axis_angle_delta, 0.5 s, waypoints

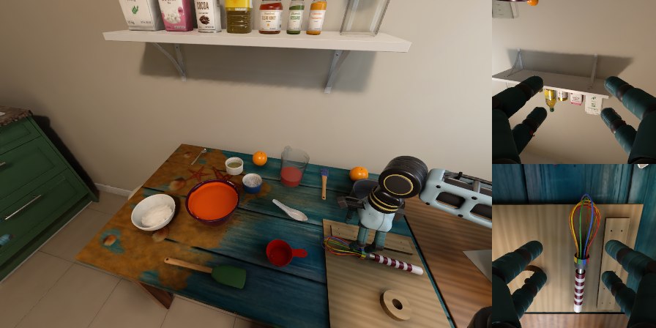R 323 -381 913, 0 1 -100, 89 -46 0, 61, tips 19 -38 131, 19 39 131, -19 38 131, -19 -38 131. L 473 478 1024, 71 -70 0, 70 71 0, 59, tips 19 38 131, 19 -38 131, -19 -37 131, -19 38 131. Base. Camera 134 -19 1389, 75 -17 -64, -22 -97 0

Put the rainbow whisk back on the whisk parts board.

right position: 1.8 3.4 1.2; rotation: -0.90 0.42 -0.04 0.8; thumb: 0.0 0.1 0.0; index: 0.0 0.0 0.0; middle: 0.0 0.0 0.0; ring: 0.0 0.0 0.0
left position: 0.0 0.0 0.0; rotation: -0.70 -0.41 -0.59 0.1; gripper: 6.0; thumb: 0.0 0.0 0.0; index: 0.0 0.0 0.0; middle: 0.0 0.0 0.0; ring: 0.0 0.0 0.0
base: 0.0 0.0 0.0
